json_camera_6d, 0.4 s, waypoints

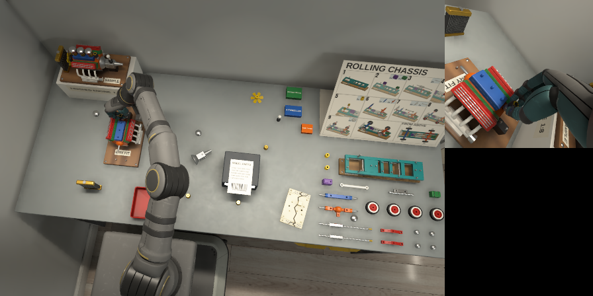R -344 -108 1131, -2 31 95, -100 2 -3, 7, tips 13 27 104, 18 48 105, 3 45 105. Base. Camera 1153, 0 -31 -95
{"arm": {"position": [-0.344, -0.108, 1.131], "rotation": [0.033, 0.951, -0.309, -0.999, 0.025, -0.030], "gripper": 0.007, "thumb": [0.013, 0.027, 0.104], "index": [0.018, 0.048, 0.105], "middle": [0.003, 0.045, 0.105]}, "base": [0.000, 0.000, 0.000]}

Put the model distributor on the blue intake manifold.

{"arm": {"position": [-0.345, -0.106, 1.137], "rotation": [0.040, 0.950, -0.309, -0.999, 0.031, -0.034], "gripper": 0.000, "thumb": [0.013, 0.036, 0.101], "index": [0.017, 0.043, 0.103], "middle": [0.004, 0.041, 0.103]}, "base": [0.000, 0.000, 0.000]}
